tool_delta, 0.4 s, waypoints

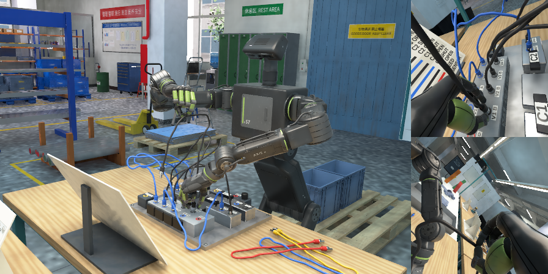R -52 211 1200, 19 79 -58, 54 -58 -61, 0, tips 17 34 107, 20 49 108, 6 45 63, -10 43 56, -22 42 51. L -26 520 1210, 1 98 19, 98 3 -19, 17, tips 15 -30 124, 24 -63 126, 6 -63 126, -10 -39 64, -22 -39 58. Base. Camera 612, 1 23 97, 100 -3 0

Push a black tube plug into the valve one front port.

R500499500t501511494i502490493m500500500r500500500l501499500 L502501501500500500483t501492498i500506499m500506499r500499502l501500501 B500500500
